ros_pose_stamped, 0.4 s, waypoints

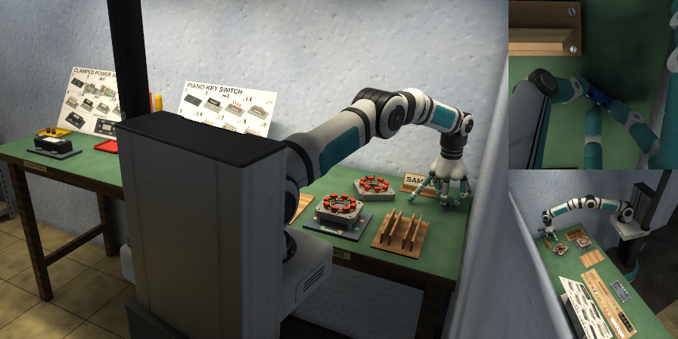R 796 -155 23, 6 -2 -100, -68 -74 -2, 25, tips 0 -21 146, 99 -32 140, 13 20 147, -10 14 143, -96 -31 143. Base. Camera -499 -435 644, 72 57 -40, 63 -78 0
pose: {position: {x: 0.7958, y: -0.1552, z: 0.0235}, orientation: {x: 0.931, y: -0.363, z: 0.031, w: 0.001}}
gripper: {position: 0.0253}
thumb: {thumb_x: 0.0000, thumb_y: -0.0209, thumb_z: 0.1461}
index: {index_x: 0.0987, index_y: -0.0317, index_z: 0.1403}
middle: {middle_x: 0.0132, middle_y: 0.0205, middle_z: 0.1467}
ring: {ring_x: -0.0098, ring_y: 0.0135, ring_z: 0.1432}
little: {little_x: -0.0955, little_y: -0.0312, little_z: 0.1428}
base: {forward: 0.0000, left: 0.0000, turn_left: 0.000}

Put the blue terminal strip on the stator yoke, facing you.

pose: {position: {x: 0.7824, y: -0.1472, z: 0.0878}, orientation: {x: 0.937, y: -0.347, z: 0.032, w: 0.000}}
gripper: {position: 0.0106}
thumb: {thumb_x: 0.0000, thumb_y: -0.0142, thumb_z: 0.1423}
index: {index_x: 0.0905, index_y: -0.0295, index_z: 0.1447}
middle: {middle_x: 0.0092, middle_y: 0.0105, middle_z: 0.1427}
ring: {ring_x: -0.0096, ring_y: 0.0132, ring_z: 0.1430}
little: {little_x: -0.0998, little_y: -0.0325, little_z: 0.1394}
